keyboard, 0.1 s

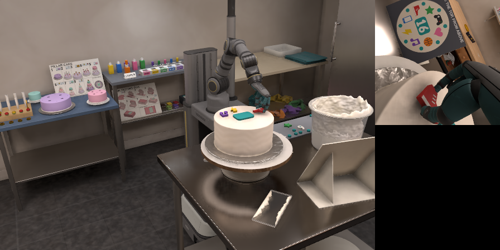R 300 614 1470, -16 98 -11, 58 0 -81, 17, tips 13 19 104, 13 59 105, 5 38 53. Base. Camera 895, -2 42 91, 100 4 0

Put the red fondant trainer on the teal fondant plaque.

> x15
